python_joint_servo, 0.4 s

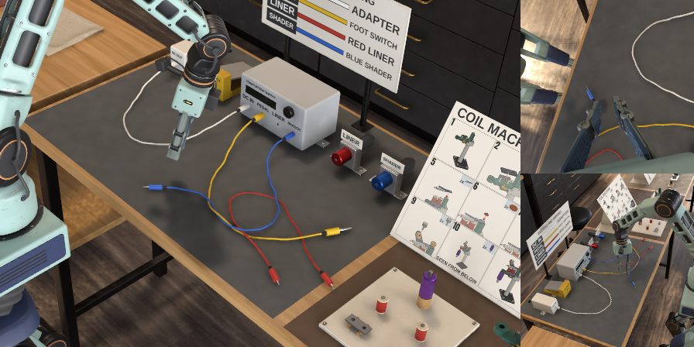R joints -14 29 -27 110 28 58 -152, 444 -7 91, -13 22 -97, 85 53 0, 26. Torso joints 371. Base. Camera -510 -1113 1175, 58 53 -62, 70 -72 5
arm.servo_j([-0.237, 0.506, -0.479, 1.924, 0.496, 1.008, -2.655])
arm.gripper.move(0.026)
torso.move(0.371)
base.move(0.000, 0.000, 0.000)

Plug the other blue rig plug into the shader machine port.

arm.servo_j([-0.227, 0.475, -0.441, 2.065, 0.436, 0.915, -2.854])
